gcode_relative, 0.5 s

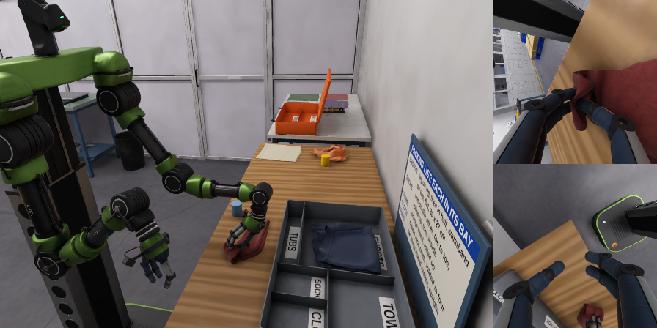R 421 -234 192, 0 0 -100, -91 42 0, 30, tips 0 -24 145, 12 23 147, -12 23 146. L 522 110 45, -62 -47 -63, 49 39 -78, 1, tips 0 11 144, 12 -7 148, -12 -7 148. Base. Camera 839 -819 849, -23 88 -42, 97 24 -5

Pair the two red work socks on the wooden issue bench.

T2 G91 G1 X2.9 Y2.5 Z-0.9 A-3.1 B3.6 C-0.2 S0.0
